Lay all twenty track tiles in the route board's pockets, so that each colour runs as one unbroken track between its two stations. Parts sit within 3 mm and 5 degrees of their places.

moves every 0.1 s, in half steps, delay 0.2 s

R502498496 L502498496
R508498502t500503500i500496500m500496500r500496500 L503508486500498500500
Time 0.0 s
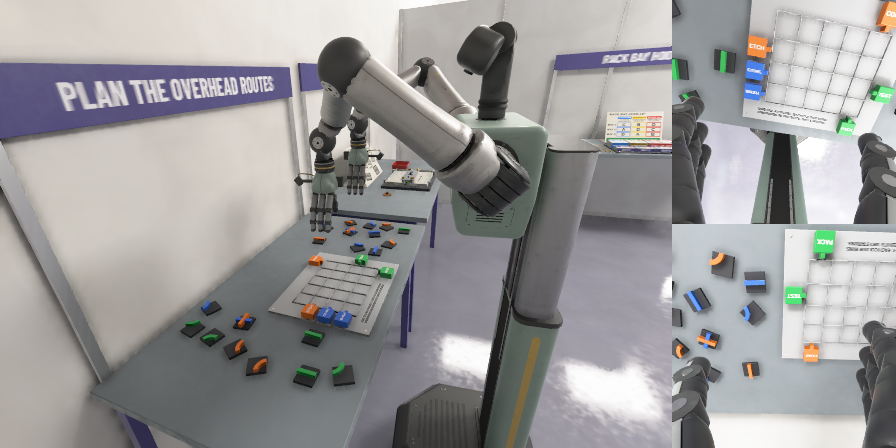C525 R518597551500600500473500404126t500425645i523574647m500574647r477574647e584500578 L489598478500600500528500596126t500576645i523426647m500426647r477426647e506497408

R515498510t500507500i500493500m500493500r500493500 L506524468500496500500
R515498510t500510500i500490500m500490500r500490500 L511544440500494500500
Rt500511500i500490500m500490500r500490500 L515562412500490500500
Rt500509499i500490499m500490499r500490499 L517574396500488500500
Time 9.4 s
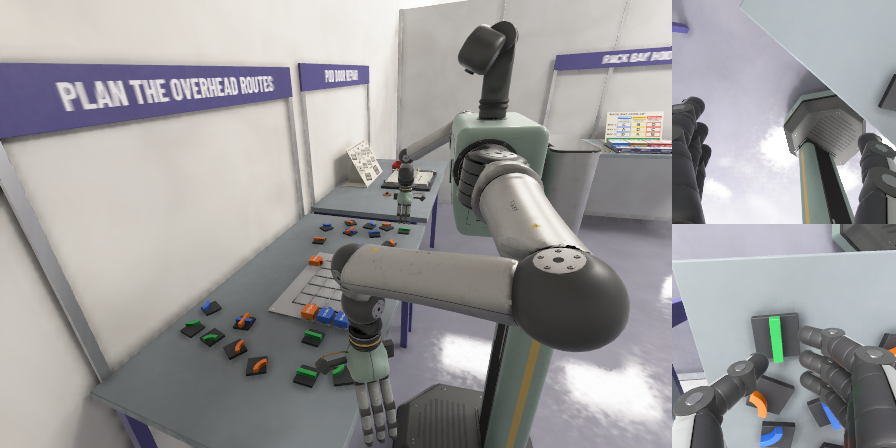C525 R576668616499600495465495406026t500477645i523521647m500521647r477521647e631551595 L507648359501600495478505597126t500576645i523426647m500426647r477426647e555555313

hold
hold
R500516504t500504500i500496500m500496500r500496500
R501534509t500505500i500495500m500495500r500495500
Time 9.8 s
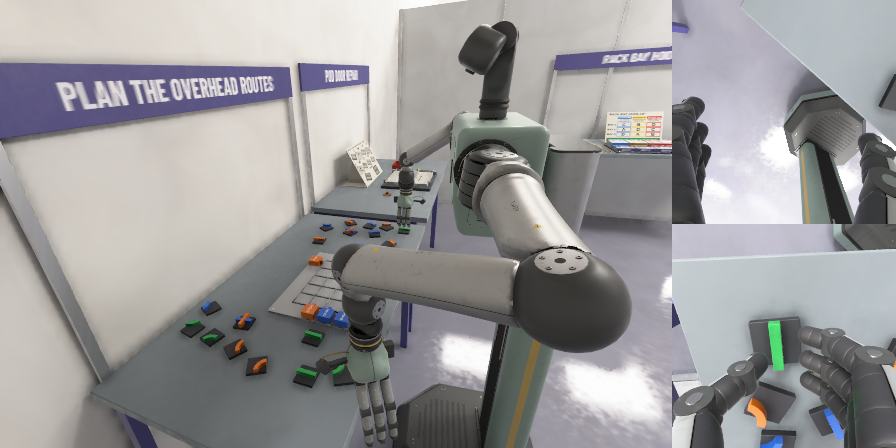C525 R576669616498600495465495406026t500477645i523521647m500521647r477521647e631551595 L508648359501600495478505597126t500576645i523426647m500426647r477426647e555555313

R501534506t500505500i500494500m500494500r500494500
R501526502t500505500i500494500m500494500r500494500
R502516499t500505500i500494500m500494500r500494500
R502510499t500505500i500494500m500494500r500494500
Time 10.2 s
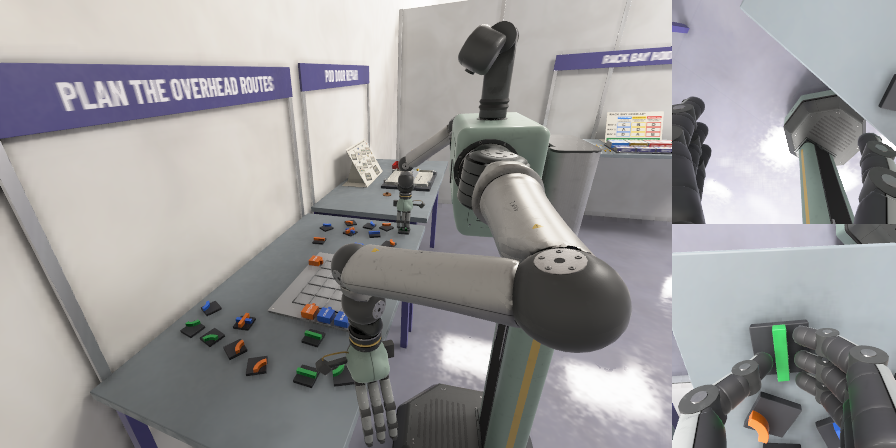C525 R576676617498600495465495406015t500482645i523515647m500515647r477515647e627554596 L507648359501600495478505597126t500576645i523426647m500426647r477426647e555555313

Rt500505500i500494500m500494500r500494500
Rt500501499i500498499m500498499r500498499
Rt500509496i500495497m500495497r500495497
Rt500518491i500491495m500491495r500491495
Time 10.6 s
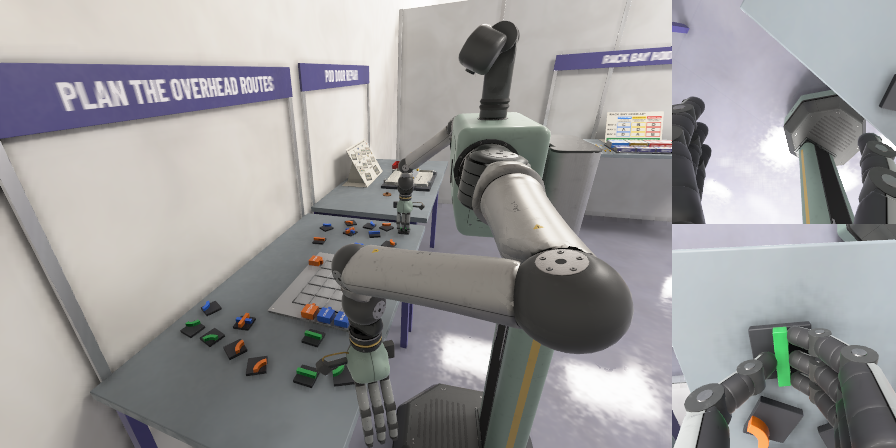C525 R576677617498600496465495406009t500485645i523511647m500511647r477511647e627555596 L508648358501600495478505597126t500576645i523426647m500426647r477426647e555555313

Rt500523489i500488495m500488495r500488495
hold
R503500498
R503494498i500488495m500488495
R502484499t500520490
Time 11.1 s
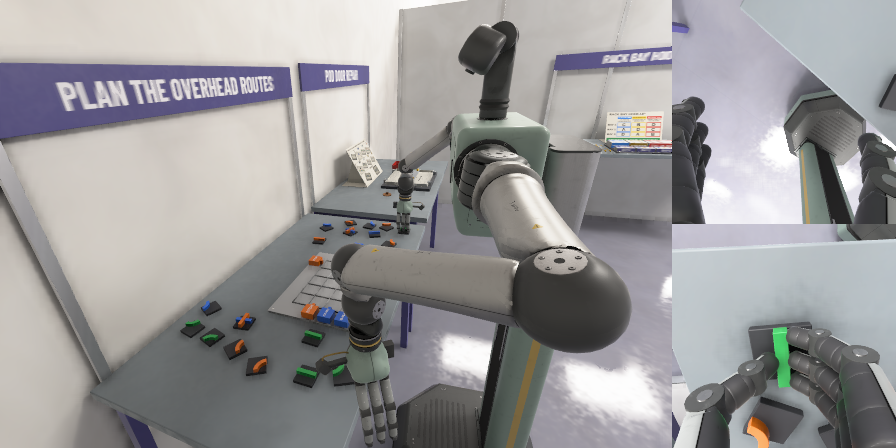C525 R576677617498600496465495406006t500487644i523511646m500511646r477511646e627555596 L508648358501600495478505597126t500576645i523426647m500426647r477426647e555555313

R500466500
R500452496
R488450479501492502500
R471460459501480502500
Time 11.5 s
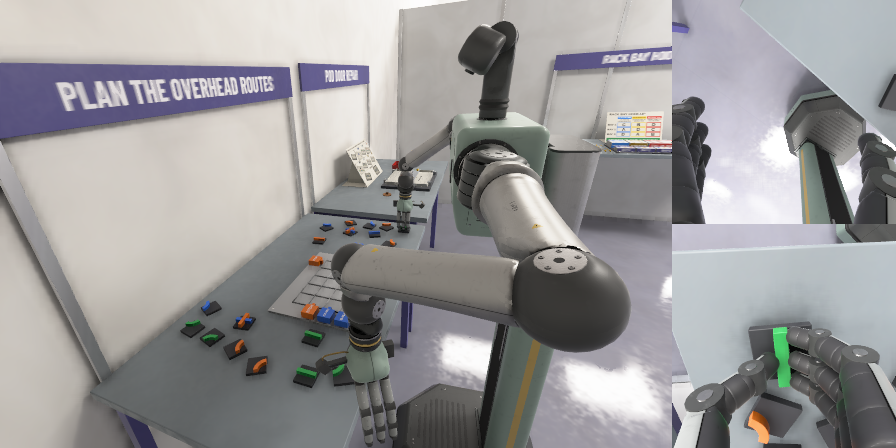C525 R576672617498600495465495406006t500487644i523511646m500511646r477511646e630552595 L507648359501600495478505597126t500576645i523426647m500426647r477426647e555555313

R452472431500464500500
R431484408499454498500
R423492399499450498500
R423496395500448500500
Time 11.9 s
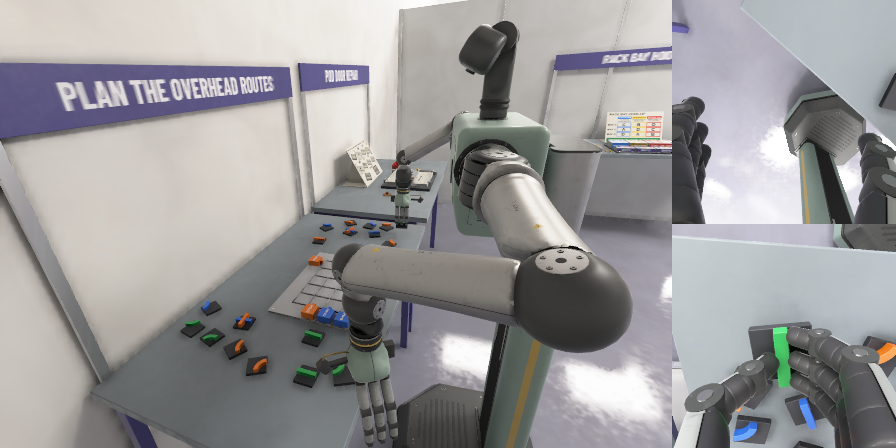C525 R568665606499600495484495401006t500487644i523511646m500511646r477511646e628553596 L508648358501600495478505597126t500576645i523426647m500426647r477426647e555555313

R426498395500446500500
R426498395500446500500e414530508
R427498397500448500500
R422496398500448500500
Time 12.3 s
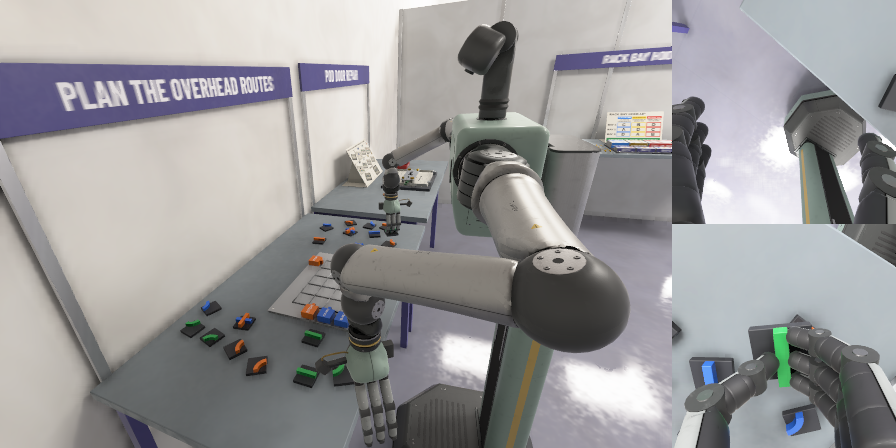C525 R551664583501600495523495403006t500487644i523511646m500511646r477511646e612560598 L507648358501600495478505597126t500576645i523426647m500426647r477426647e555555313

R427500397499448498500
R424498396500448500500e383524480
R425500398500450500500e375508470
R424500396500448500500e369496460
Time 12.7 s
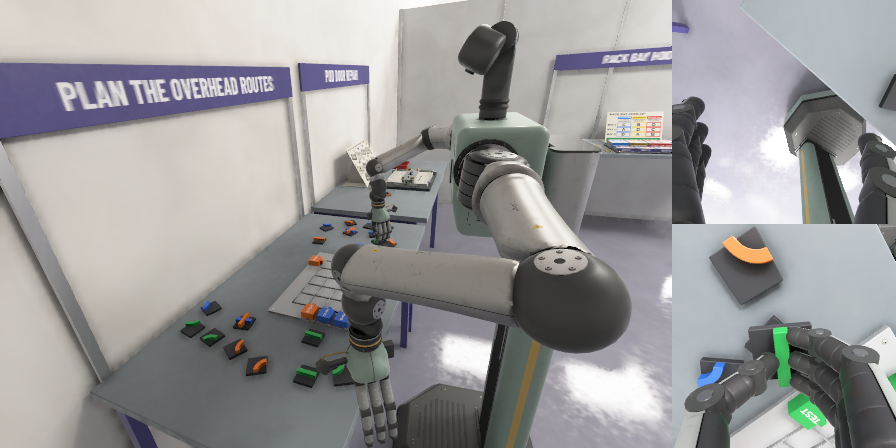C525 R535664561503600496559495419006t500487644i523511646m500511646r477511646e589566595 L507648358501600495478505597126t500576645i523426647m500426647r477426647e555555313

R425502398500448500500e371490449
R429504405500450500500e380486439
R445506424498462501500e410492447
R468508454501476502500
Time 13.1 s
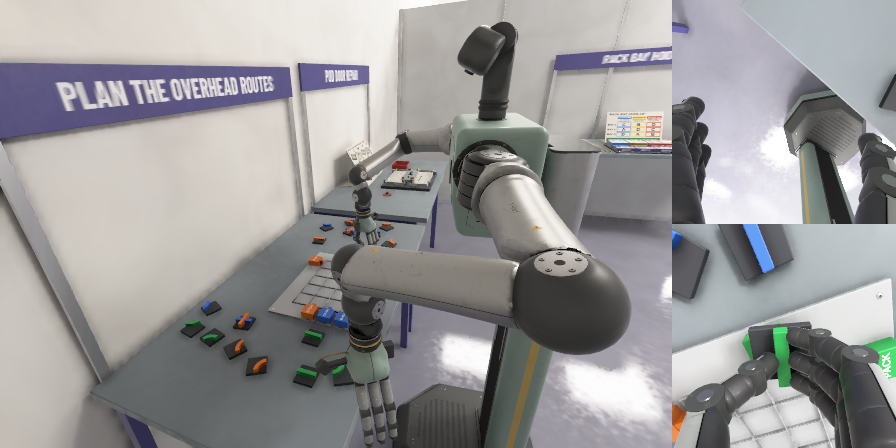C525 R518665539504600498585495448006t500487644i523511646m500511646r477511646e561564584 L507648358501600495478505597126t500576645i523426647m500426647r477426647e555555313

R487506478501488502500
R499500494498496501500
hold
hold
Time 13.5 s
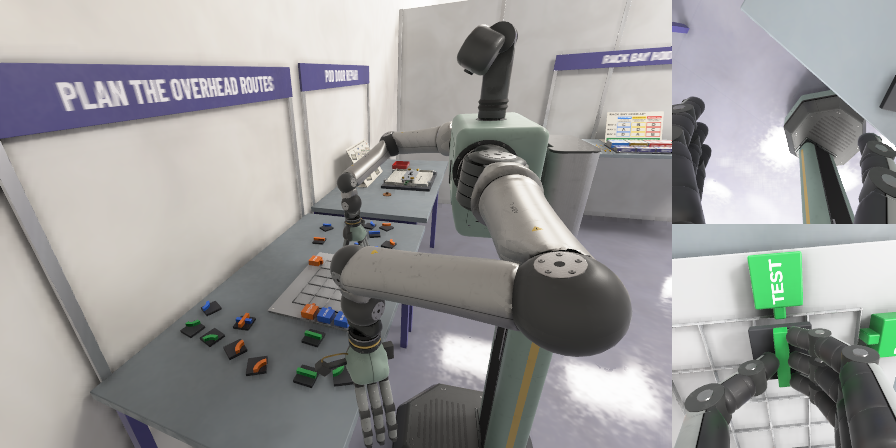C525 R511667529505600499593495462006t500487644i523511646m500511646r477511646e554565579 L507648358501600495478505597126t500576645i523426647m500426647r477426647e556555313

hold
hold
R501500502
R502500503
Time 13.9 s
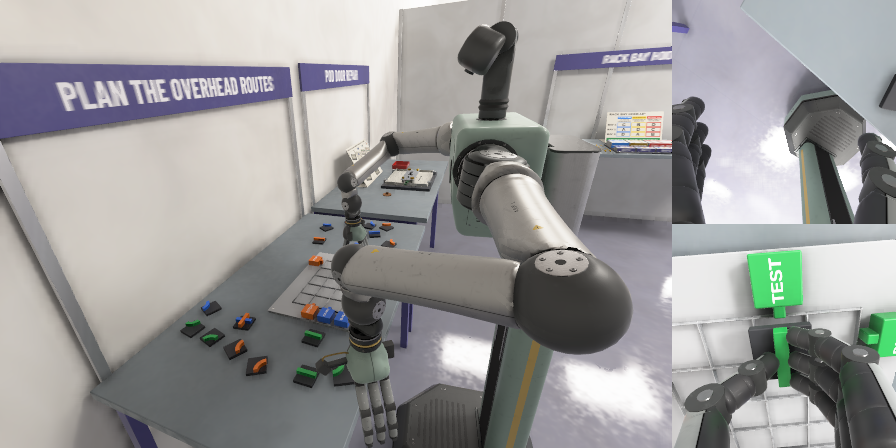C525 R511666529504600498593495462006t500487644i523511646m500511646r477511646e554565579 L507648358501600495478505597126t500576645i523426647m500426647r477426647e556555313

hold
hold
hold
R503504498
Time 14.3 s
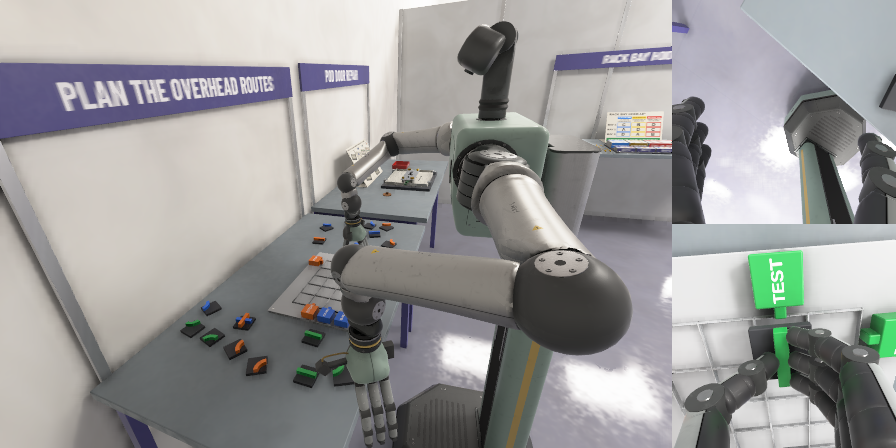C525 R511667530504600498593495462006t500487644i523511646m500511646r477511646e554565579 L507648358501600495478505597126t500576645i523426647m500426647r477426647e556555313

R501512495
R502520496
R503526501
R503524501
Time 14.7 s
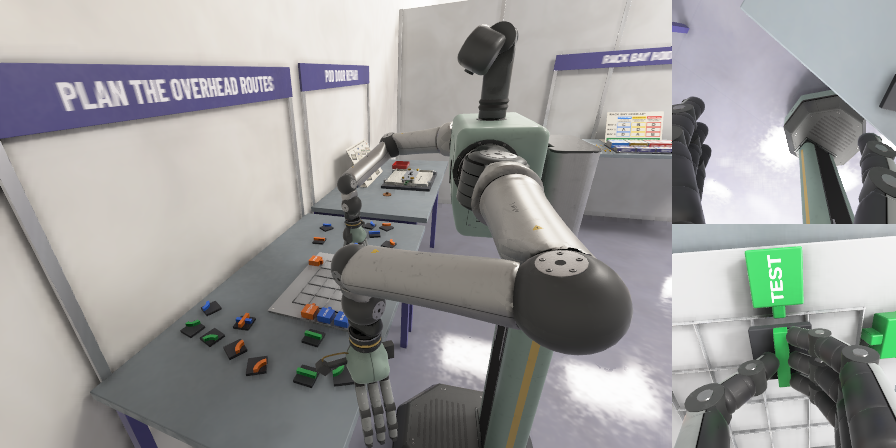C525 R511669529504600498593495462006t500487644i523511646m500511646r477511646e553566578 L507648358501600495478505597126t500576645i523426647m500426647r477426647e556555313

R503518501
R503514501
R503512501
R503508501
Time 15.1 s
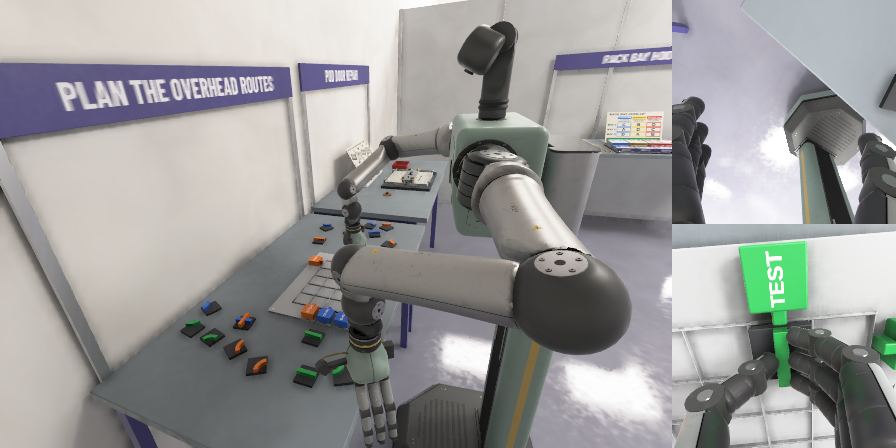C525 R511674529504600498593495462006t500487644i523511646m500511646r477511646e553569578 L507648358501600495478505597126t500576645i523426647m500426647r477426647e556555313

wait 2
Rt500510496i500494498m500494498r500494498
R503500501t500499500i500499500m500499500r500499500
Ri500501500m500501500r500501500
R501500502
Rt500500499i500501500m500501500r500501500
Rt500499500i500501500m500501500r500501500
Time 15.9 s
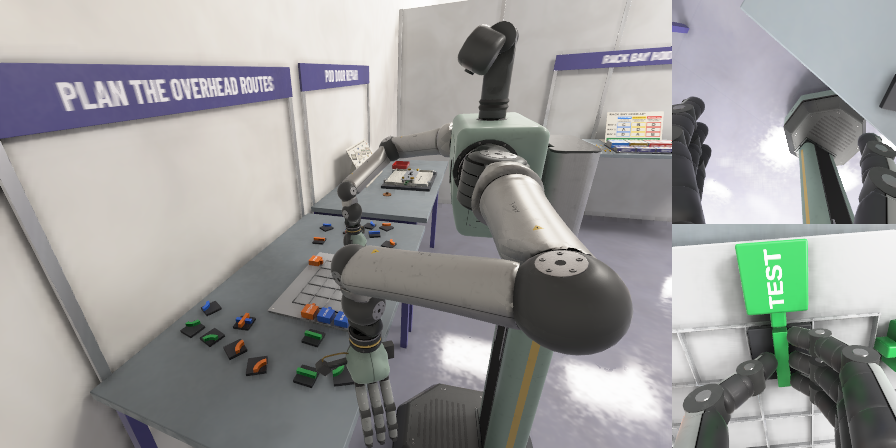C525 R511675529504600498593495462010t500485644i523513647m500513647r477512647e553569577 L507648358501600495478505597126t500576645i523426647m500426647r477426647e555555313

Rt500495500i500505500m500505500r500505500
Rt500491501i500509500m500509500r500509500
Rt500489501
Rt500489501i500505500m500505500r500505500
R504492502t500490501
